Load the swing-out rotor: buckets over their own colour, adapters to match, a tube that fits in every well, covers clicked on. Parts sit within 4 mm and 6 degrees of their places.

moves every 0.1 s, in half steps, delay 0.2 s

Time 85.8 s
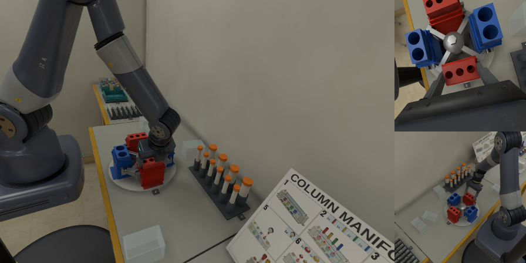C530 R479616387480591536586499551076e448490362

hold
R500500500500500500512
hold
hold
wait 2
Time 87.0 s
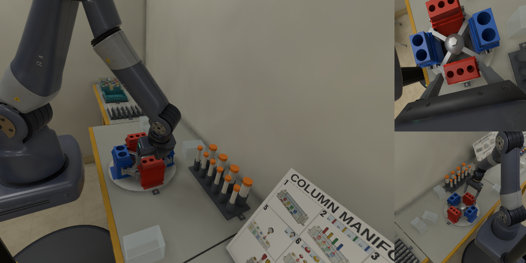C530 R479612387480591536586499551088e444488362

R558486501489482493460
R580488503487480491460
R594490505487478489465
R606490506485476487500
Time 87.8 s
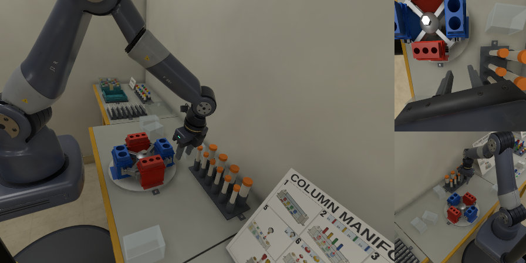C530 R512605388488598512567499574034e455496369

R578500505491482485500
R552502503493484487500
R530504501495488489500
R516504499497492494500
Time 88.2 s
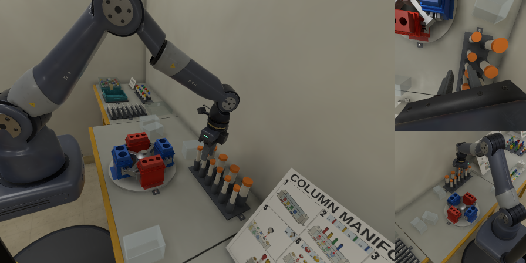C530 R531605389496600503555499584034e462503372

R508504499498494496500
hold
hold
hold
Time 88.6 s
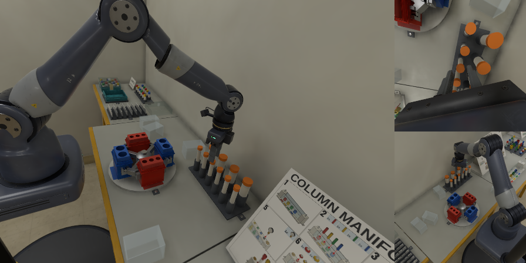C530 R535606389500600501549499587034e463504373

hold
hold
R498512500
R498524500
R498532500
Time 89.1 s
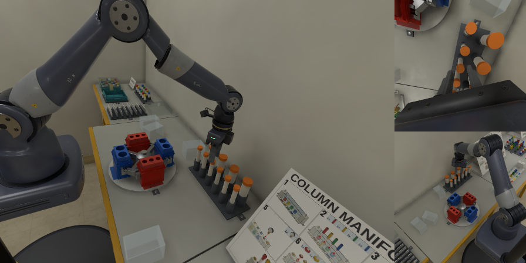C530 R534607389501600501549499587034e464504373

R498530498
R498522498500500498500
R498514498
R498506500
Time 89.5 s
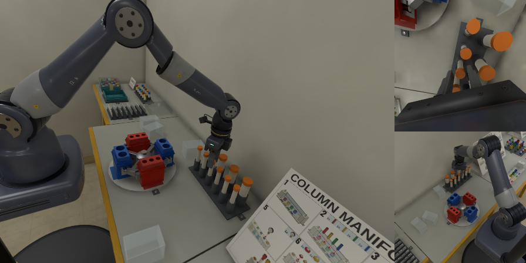C530 R534613389500600501549499587034e466506373

hold
hold
R498498500500500500482
hold
hold
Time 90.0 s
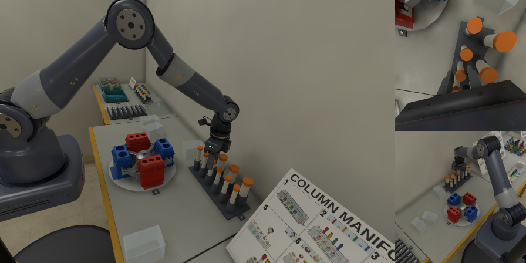C530 R534614389501600501549499587034e466507374

R498498498
hold
hold
R498498500500500500494
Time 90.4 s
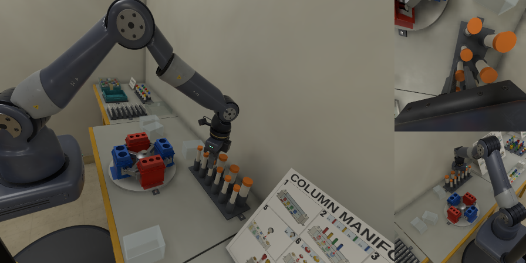C530 R534614390501600501549499587020e466507374

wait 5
R500468498
R500438498
R498416498
R494414499
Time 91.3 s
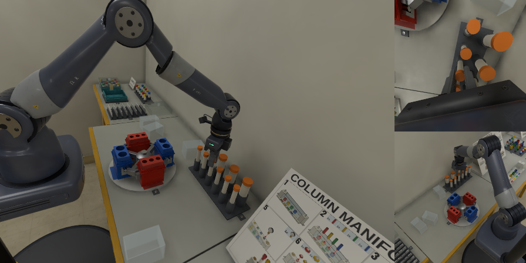C530 R534608389501600501549499587020e464504373

R474430500
R446456499
R418470500
R400472501
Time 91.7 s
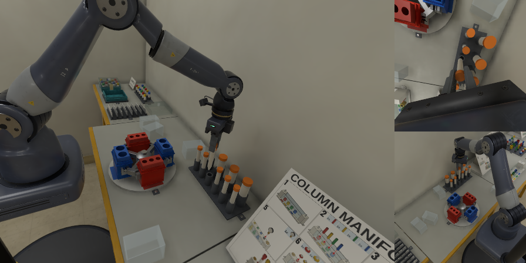C530 R529594389501600501549499587020e455496372

R388474500
R388478500
R388480500
R392484500
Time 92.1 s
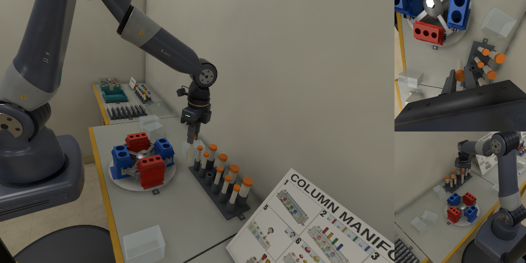C530 R509589390501600501549499587020e442487370

R410490500
R430496500
R456504498
R480506498
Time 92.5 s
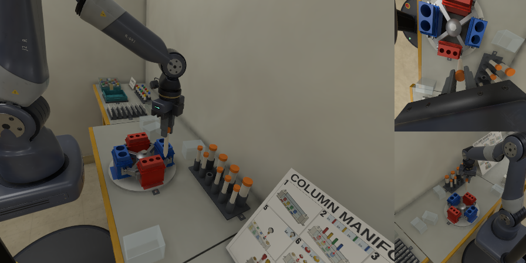C530 R488586390501600501549499587020e424479367

R492504499
hold
R500500500
hold
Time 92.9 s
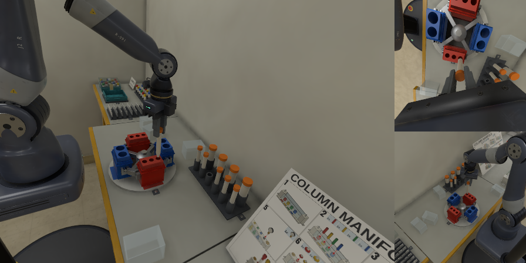C530 R484587390501600501549499587020e419478366

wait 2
R500502498
R502508500
R502512500
R500514500
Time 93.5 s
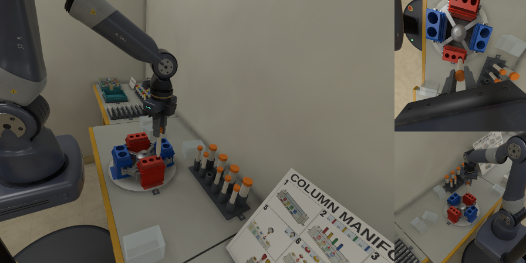C530 R484588390501600501549499587020e420478366

R498522498
R500534498
R500552498
R498568500
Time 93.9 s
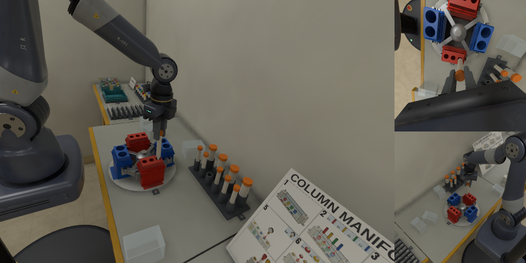C530 R484592390501600501549499587020e424479367

R498568500
R498560500
R500542498
R500526498
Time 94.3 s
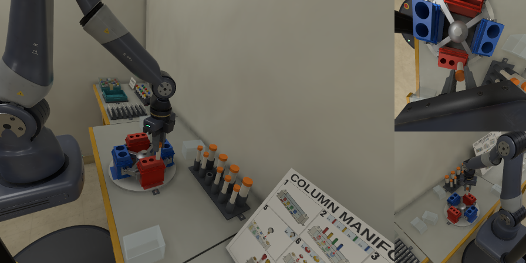C530 R484606390501600501549499587020e434483371

R498512498
R498506500
hold
hold
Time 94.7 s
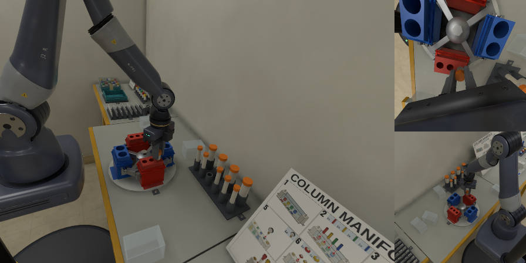C530 R484612390501600501549499587020e437485372

R500500498500500500513
hold
hold
hold
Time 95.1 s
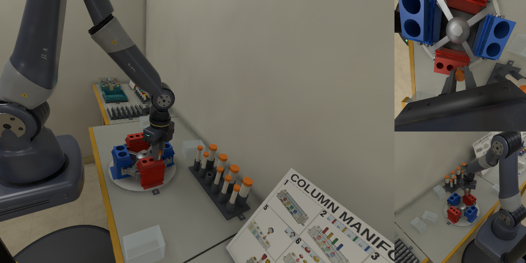C530 R484612390501600501549499587027e437485372

hold
hold
hold
hold
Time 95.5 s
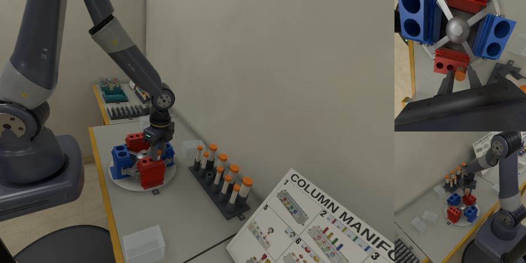C530 R484612390501600501549499587033e437485372

hold
hold
hold
hold
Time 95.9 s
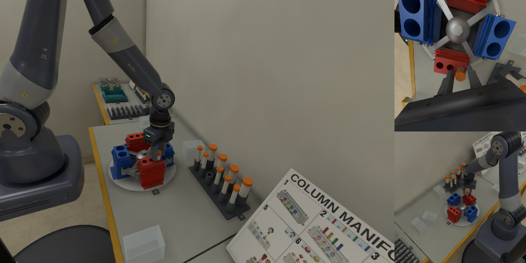C530 R484612390501600501549499587033e437485372

hold
hold
hold
hold
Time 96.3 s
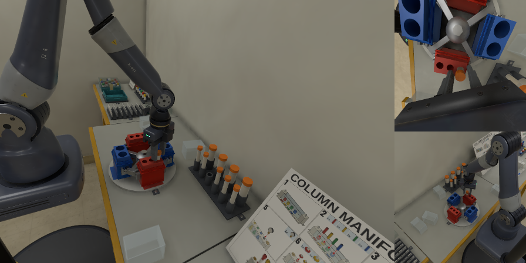C530 R484612390501600501549499587033e437485372

R498470500
R500444500
R508442501500496500500
R520458502500492500513
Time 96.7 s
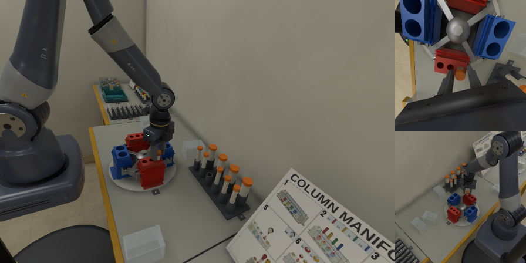C530 R484610390501600501549499587033e435484372

R542476506500486500500
R563492510500482500500
R587502514500480500500
R601504515500478500500
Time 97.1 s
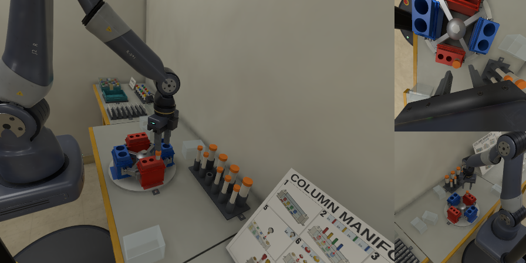C530 R490600391501600501542499591046e434483370

R607508516500478500500
R607510514500478500500
R611512516500478498500
R611514516500478498500
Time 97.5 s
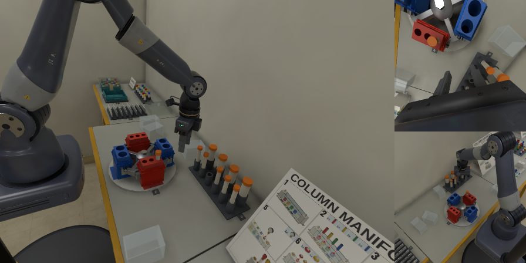C530 R512601394500600501527499596046e450493374

R605514516500478498500
R597514515500478498500
R575514511500480498500
R552512507500484500500
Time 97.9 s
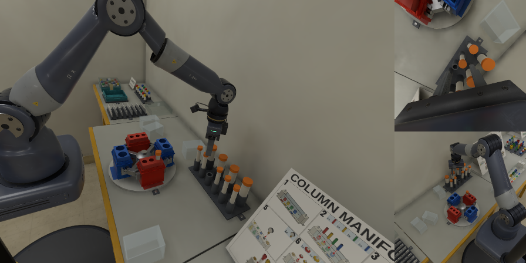C530 R535604398500600500511500599046e465507377

R528508505502490498500
R514506501502494498500
R504504500
hold
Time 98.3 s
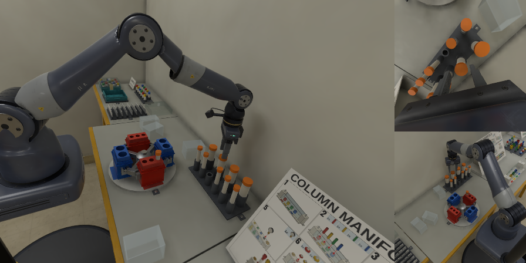C530 R545607400500600501500499600046e471514378

hold
hold
hold
R498510498500498500500
R498522498
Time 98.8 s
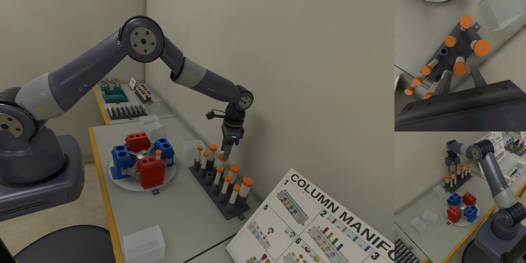C530 R546607400501600501500499600046e471514378

R498530498
R498530498
R498524500
R496512500
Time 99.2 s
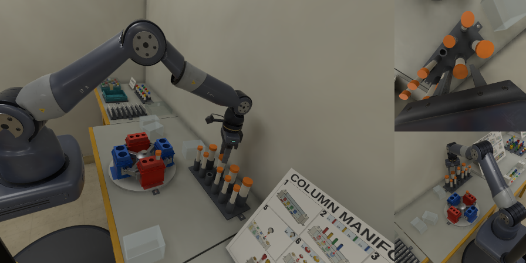C530 R546613400501600501499499600046e473517379

hold
R498500498
R500500498500500500482
hold
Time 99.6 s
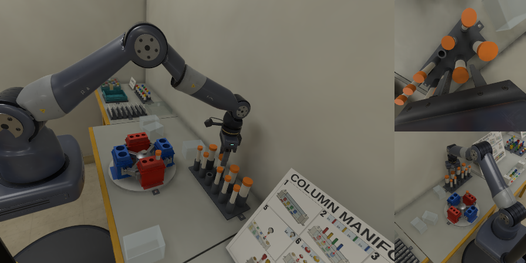C530 R546615400501600501499499600046e473517379

R498498500
hold
hold
R498498498500500500494
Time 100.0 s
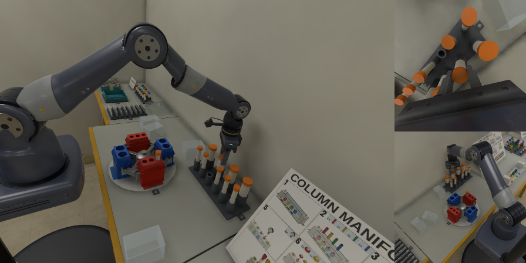C530 R546615399500600501499499600033e473518379

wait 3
R500470500
R500438500
R498410500
R498398500
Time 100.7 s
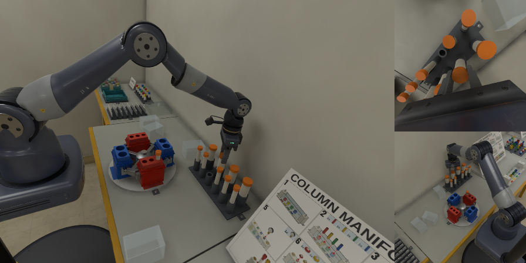C530 R546609400501600501499499600033e471515378

R500390500
R496402500
R482430502
R463456507
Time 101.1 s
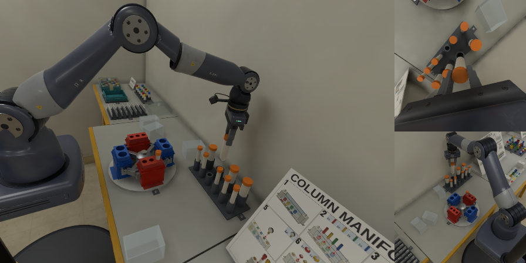C530 R546590400501600501499499600033e467509377

R433482512
R406494517
R392500520498500500500
R392504520
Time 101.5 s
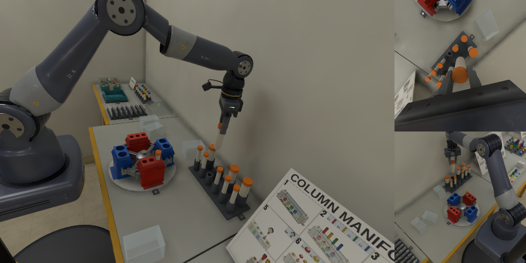C530 R533582402501600501499499600033e455498377

R394508520500500500500
R392510520
R394510520
R398512519
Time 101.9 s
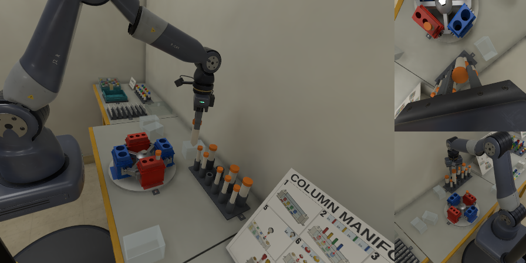C530 R509584407501600500499500600033e440487376

R414514516
R435512510
R461510504
R482508502
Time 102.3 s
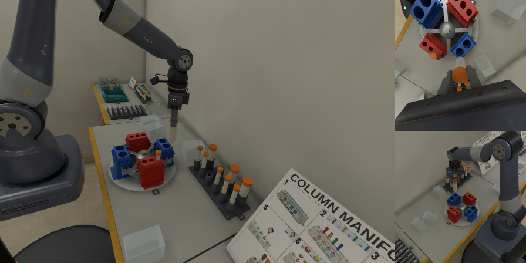C530 R491587411501600500499500600033e429482375

R494506501
hold
hold
hold
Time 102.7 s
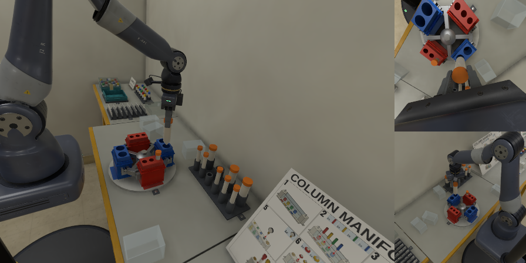C530 R488589411501600500499500600033e428482376

R500502498
R502506498
R500510498498502500500
R500512500
R498522500500500500500
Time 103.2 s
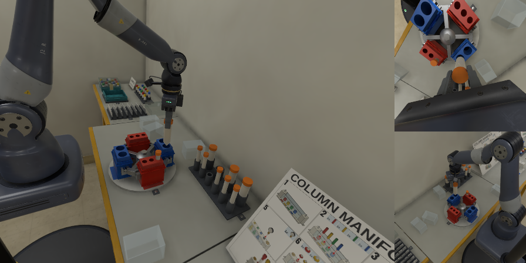C530 R489590411501600500499500600033e429482376

R498534498
R500554496
R500568498
R498566498
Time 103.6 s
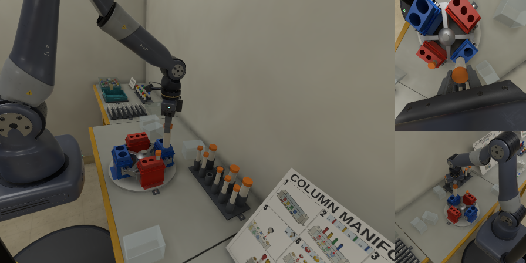C530 R489596411501600500500500600033e431484378

R498556498
R498540498
R498526500
R500512500
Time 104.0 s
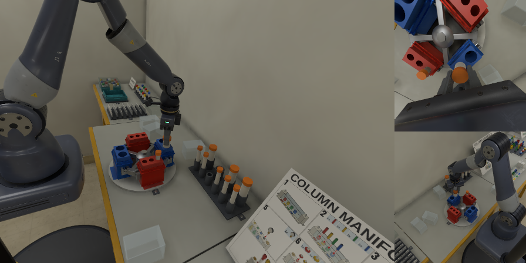C530 R489611411501600500500500600033e440489383

R500506498
hold
hold
R498500498500500500512
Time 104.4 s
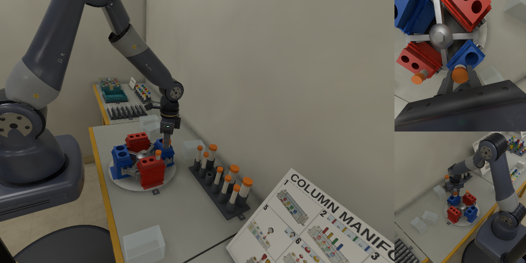C530 R489613411501600500500500600033e441490383

hold
hold
hold
hold
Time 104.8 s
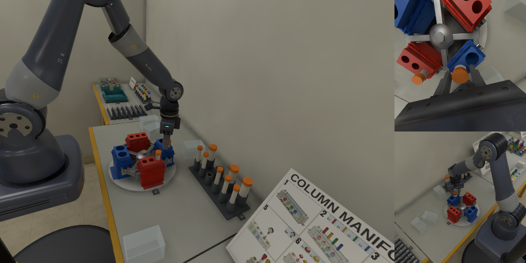C530 R489613411501600500500500600045e441490383

R500498500
hold
hold
hold
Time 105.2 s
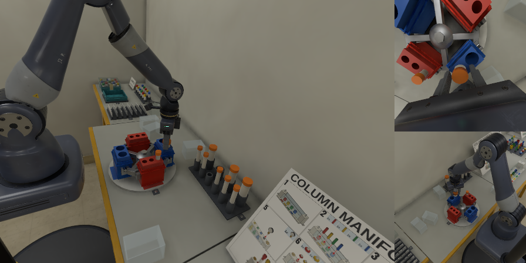C530 R489613411501600500500500600045e441490383

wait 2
R498496498
R498474498
R500452498
R504446498
R514452499
R544470502
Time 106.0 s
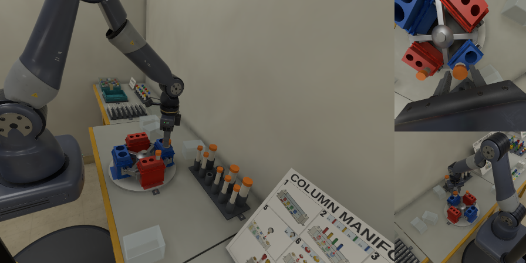C530 R489608411501600500500500600045e438488382

R572488505
R590502506
R598506507
R600510505
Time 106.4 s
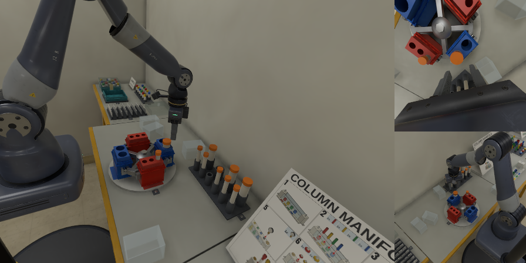C530 R497601412501600500500500600045e440488381

R600512505502500498500
R596514505
R592514506
R574514505
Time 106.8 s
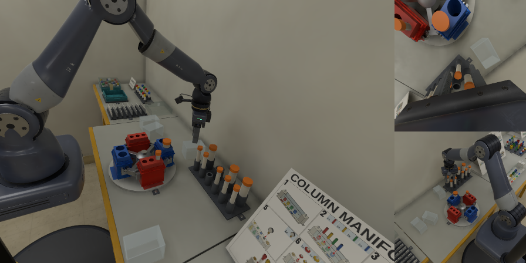C530 R519603413500600500500500600045e454498384

R552512503
R528510501
R512508499
R504504500
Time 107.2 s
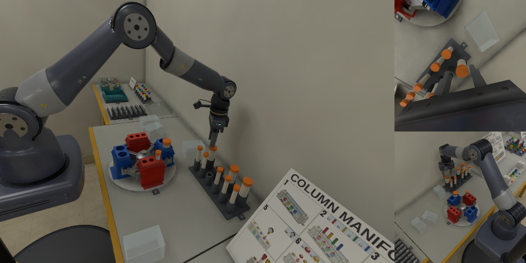C530 R536606415501600500500500600045e465510386

hold
hold
R498498498
hold
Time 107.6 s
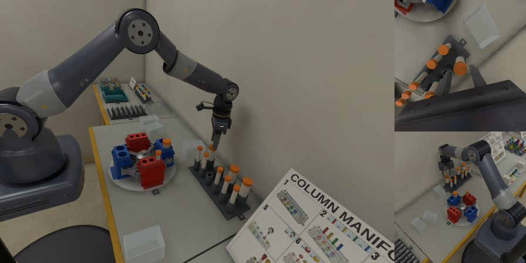C530 R537607415501600500500500600045e466511386

hold
hold
R498498498
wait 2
R498512498
R498524498502498502500
R498532498
R498530500
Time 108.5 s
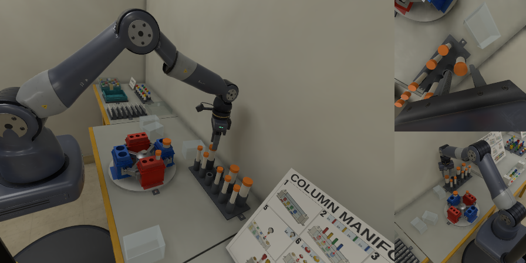C530 R537610415500600501499499600045e467512386

R496524500
R498512498
R500504498
hold
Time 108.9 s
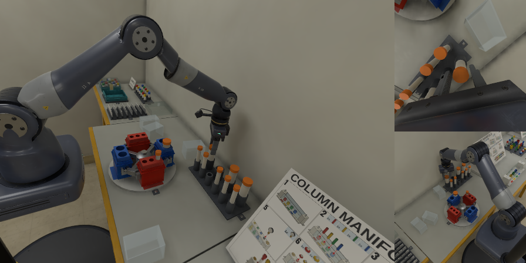C530 R537615415500600501499499600045e468515386

R498498500500500498483
hold
hold
hold
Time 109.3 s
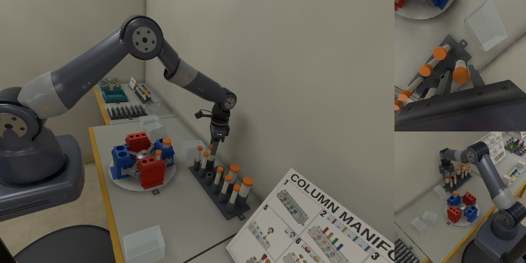C530 R537615415501600501499499600034e468514386

hold
R498498498500500500494
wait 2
R500468498
R500434500
R500406500
R498396500
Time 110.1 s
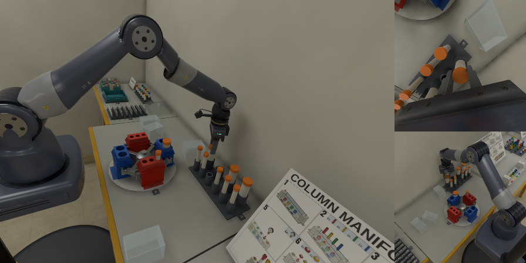C530 R537611415501600501499499600033e466511386

R496406498500502502500
R492422499500504502500
R478452500500510500500
R458470502500516500500
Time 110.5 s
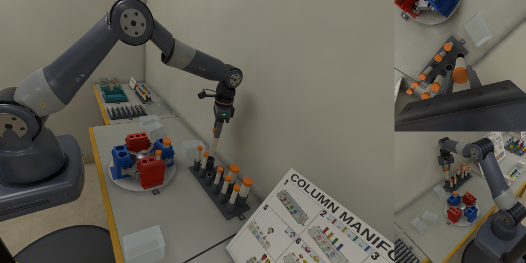C530 R536591415500600501500499600033e461505384

R429478506500522500500
R405476509500524500500
R391474510500526500500
R389478508498526500500
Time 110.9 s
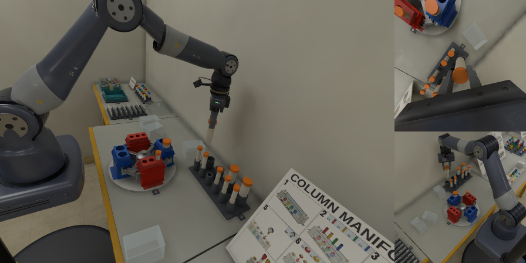C530 R525584416501600501513499599033e450495382

R387480508498526500500
R389482508500526502500
R397486509500524502500
R413492508500522500500
